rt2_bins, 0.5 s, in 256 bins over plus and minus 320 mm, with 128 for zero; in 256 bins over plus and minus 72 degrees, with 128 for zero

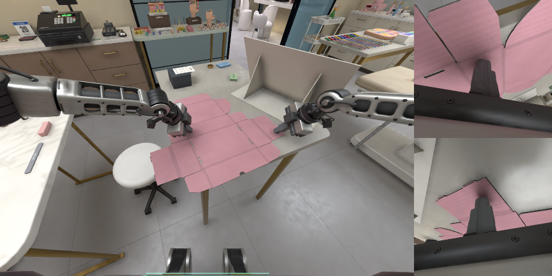R 526 -287 20, 32 31 -89, -94 0 -34, 0. L 530 74 18, 37 -31 -87, 92 0 39, 0. Base. Head 0 49. Camera 117 1 436, 66 0 -75, 0 -100 0

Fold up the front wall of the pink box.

0 103 126 128 128 141 128 255 133 121 128 128 124 128 255 128 128 128 128 128
